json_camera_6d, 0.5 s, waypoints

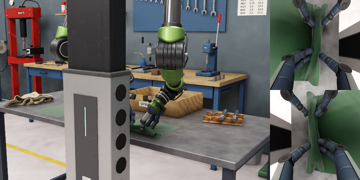R 47 170 1525, -41 86 32, 59 -2 81, 18, tips 0 -20 145, 12 13 146, -12 18 147. L -34 160 1585, 27 94 -18, -60 2 -80, 19, tips 0 20 145, 12 -13 146, -12 -19 148. Base. Camera 458, 0 -99 -17
{"right": {"position": [0.047, 0.170, 1.525], "rotation": [-0.695, -0.517, 0.499, 0.592, -0.017, 0.806], "gripper": 0.018, "thumb": [0.000, -0.020, 0.145], "index": [0.012, 0.013, 0.146], "middle": [-0.012, 0.018, 0.147]}, "left": {"position": [-0.034, 0.160, 1.585], "rotation": [0.755, -0.327, -0.568, -0.597, 0.017, -0.802], "gripper": 0.019, "thumb": [0.000, 0.020, 0.145], "index": [0.012, -0.013, 0.146], "middle": [-0.012, -0.019, 0.148]}, "base": [0.000, 0.000, 0.000]}

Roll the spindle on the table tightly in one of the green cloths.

{"right": {"position": [0.048, 0.173, 1.526], "rotation": [-0.676, -0.516, 0.526, 0.584, 0.061, 0.810], "gripper": 0.004, "thumb": [0.000, -0.014, 0.144], "index": [0.012, 0.009, 0.145], "middle": [-0.012, 0.009, 0.144]}, "left": {"position": [-0.033, 0.161, 1.587], "rotation": [0.776, -0.321, -0.543, -0.589, -0.060, -0.806], "gripper": 0.004, "thumb": [0.000, 0.013, 0.143], "index": [0.012, -0.010, 0.145], "middle": [-0.012, -0.010, 0.145]}, "base": [0.000, 0.000, 0.000]}
